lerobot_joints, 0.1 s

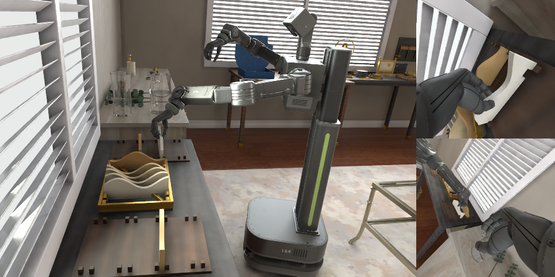R joints 110 47 -81 107 101 -55 11, 499 -55 1124, 16 23 -96, 55 79 28, 26, tips 13 20 104, 18 59 105, 3 59 105, -11 59 102, -23 60 92. L joints 85 47 -97 74 46 -71 52, 640 390 834, -13 35 -93, -94 -34 0, 8, tips 13 -26 104, 18 -47 106, 4 -47 105, -11 -47 102, -23 -43 92. Torso joints 618. Base. Camera 247 1631 1331, 14 -92 -36, -98 -17 6
{"right_j1.pos": 109.7, "right_j2.pos": 46.8, "right_j3.pos": -80.9, "right_j4.pos": 107.4, "right_j5.pos": 101.2, "right_j6.pos": -55.3, "right_j7.pos": 11.4, "right_grip.pos": 32, "right_thumb_x.pos": 12.6, "right_thumb_y.pos": 20.4, "right_thumb_z.pos": 104.4, "right_index_x.pos": 18.1, "right_index_y.pos": 59.0, "right_index_z.pos": 105.4, "right_middle_x.pos": 3.0, "right_middle_y.pos": 58.9, "right_middle_z.pos": 105.5, "right_ring_x.pos": -10.7, "right_ring_y.pos": 59.2, "right_ring_z.pos": 102.3, "right_little_x.pos": -23.1, "right_little_y.pos": 60.3, "right_little_z.pos": 92.1, "left_j1.pos": 84.7, "left_j2.pos": 46.5, "left_j3.pos": -97.3, "left_j4.pos": 73.7, "left_j5.pos": 46.5, "left_j6.pos": -70.7, "left_j7.pos": 52.3, "left_grip.pos": 10, "left_thumb_x.pos": 12.8, "left_thumb_y.pos": -25.9, "left_thumb_z.pos": 104.4, "left_index_x.pos": 17.8, "left_index_y.pos": -46.7, "left_index_z.pos": 105.8, "left_middle_x.pos": 3.8, "left_middle_y.pos": -46.8, "left_middle_z.pos": 105.4, "left_ring_x.pos": -10.9, "left_ring_y.pos": -47.0, "left_ring_z.pos": 101.8, "left_little_x.pos": -22.8, "left_little_y.pos": -42.8, "left_little_z.pos": 91.5, "t1.pos": 618.3, "forward.pos": 0.0, "left.pos": 0.0, "turn_left.pos": 0.0}

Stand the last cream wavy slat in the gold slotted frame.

{"right_j1.pos": 109.6, "right_j2.pos": 46.9, "right_j3.pos": -81.0, "right_j4.pos": 107.6, "right_j5.pos": 101.0, "right_j6.pos": -55.2, "right_j7.pos": 11.5, "right_grip.pos": 32, "right_thumb_x.pos": 12.4, "right_thumb_y.pos": 19.5, "right_thumb_z.pos": 104.9, "right_index_x.pos": 18.1, "right_index_y.pos": 59.2, "right_index_z.pos": 105.5, "right_middle_x.pos": 3.4, "right_middle_y.pos": 59.4, "right_middle_z.pos": 105.7, "right_ring_x.pos": -10.7, "right_ring_y.pos": 59.5, "right_ring_z.pos": 102.0, "right_little_x.pos": -23.1, "right_little_y.pos": 60.5, "right_little_z.pos": 92.1, "left_j1.pos": 88.0, "left_j2.pos": 50.4, "left_j3.pos": -97.0, "left_j4.pos": 78.5, "left_j5.pos": 48.9, "left_j6.pos": -67.7, "left_j7.pos": 43.8, "left_grip.pos": 0, "left_thumb_x.pos": 13.7, "left_thumb_y.pos": -41.7, "left_thumb_z.pos": 99.6, "left_index_x.pos": 17.1, "left_index_y.pos": -39.0, "left_index_z.pos": 102.0, "left_middle_x.pos": 3.8, "left_middle_y.pos": -42.2, "left_middle_z.pos": 103.3, "left_ring_x.pos": -9.9, "left_ring_y.pos": -45.8, "left_ring_z.pos": 101.7, "left_little_x.pos": -22.8, "left_little_y.pos": -43.0, "left_little_z.pos": 91.5, "t1.pos": 619.5, "forward.pos": 0.0, "left.pos": 0.1, "turn_left.pos": 0.0}
